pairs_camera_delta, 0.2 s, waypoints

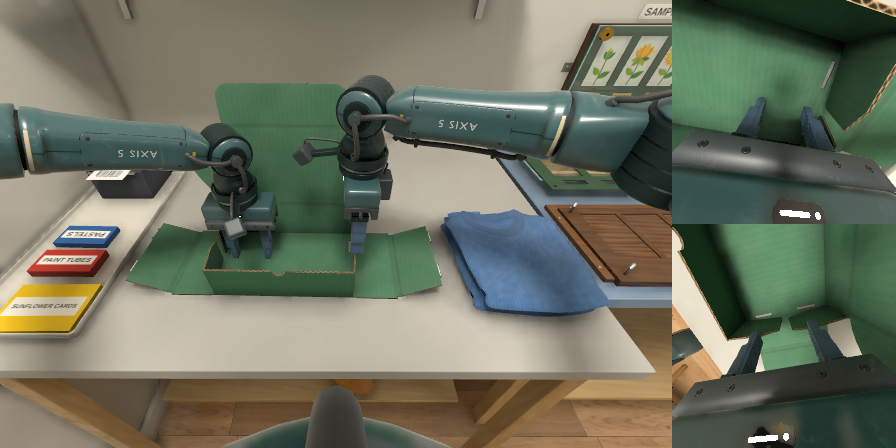R 33 12 516, -2 74 67, 0 -67 74, 64. L -157 50 575, 0 74 67, -100 -1 2, 49. Base. Head 0 42. Camera 435, 0 -75 -67

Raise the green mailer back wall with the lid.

R: position x=+0 y=+6 z=+7 rotation rx=-0.5 ry=+0.2 rz=-0.2 grip=+1 | L: position x=-1 y=+14 z=+13 rotation rx=-0.4 ry=+0.2 rz=-0.8 grip=+1 | base forward=-1 left=+0 turn_left=+0.0
